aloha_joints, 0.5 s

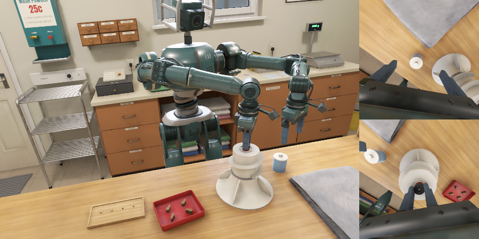R joints 102 1 -110 61 -69 80 9, 534 19 1052, -1 0 -100, 73 -69 -1, 25. L joints 86 43 -87 87 87 -91 -114, 520 235 1027, 0 1 -100, 37 -93 -1, 110. Torso joints 474. Base. Camera 1155 -410 1508, -87 26 -43, 32 95 -7
[1.504, 0.754, -1.515, 1.520, 1.516, -1.582, -1.995, 1.00, 1.787, 0.018, -1.919, 1.067, -1.201, 1.391, 0.164, 0.23, 0.474, 0.000, 0.000, 0.000]

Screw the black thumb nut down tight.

[1.505, 0.755, -1.515, 1.522, 1.517, -1.583, -1.994, 1.00, 1.829, 0.003, -1.994, 1.076, -1.130, 1.351, 1.161, 0.00, 0.474, 0.000, 0.000, 0.000]
